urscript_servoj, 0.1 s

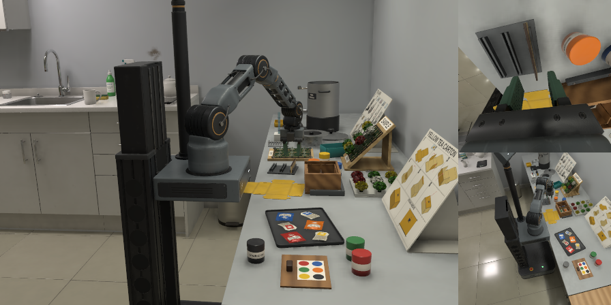R joints -61 53 77 0 49 -22, 326 483 94, 0 0 -100, 99 -12 0, 45. Torso joints 502. Base. Camera 405 -1564 616, -17 95 -25, 99 16 -3
servoj([-1.0695, 0.9322, 1.3497, -0.0054, 0.8576, -0.3791])
rq_move(133)
set_torso([0.502])
set_base([0.000, 0.000, 0.0000])

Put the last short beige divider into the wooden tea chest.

servoj([-1.0698, 0.9844, 1.3388, -0.0057, 0.8164, -0.3813])
rq_move(196)
